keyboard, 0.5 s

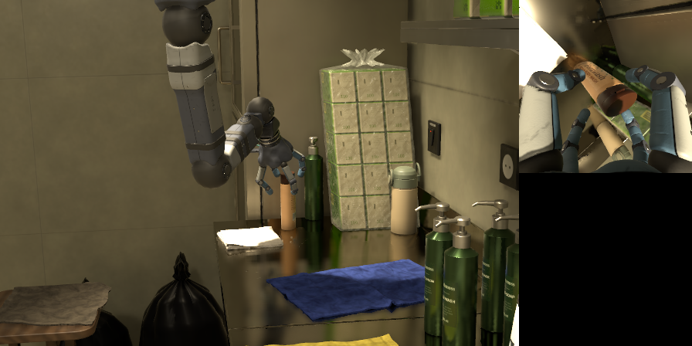R 61 429 2018, 25 85 46, 87 -41 28, 84, tips 0 -50 147, 50 0 147, 0 50 147, -49 0 146. Base. Camera 1369, 0 20 98, 100 3 0

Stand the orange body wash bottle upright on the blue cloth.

> d7 f22 w11
